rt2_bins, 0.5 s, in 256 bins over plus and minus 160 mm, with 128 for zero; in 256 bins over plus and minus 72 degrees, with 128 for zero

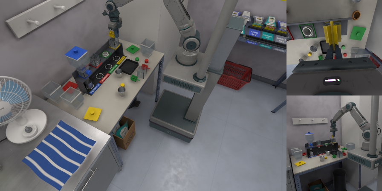R 599 96 241, 0 0 -100, -4 -100 0, 7. Base. Camera -49 995 940, 25 -54 -80, -90 -43 0

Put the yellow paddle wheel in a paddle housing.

0 127 128 119 128 128 128 255 128 128 128
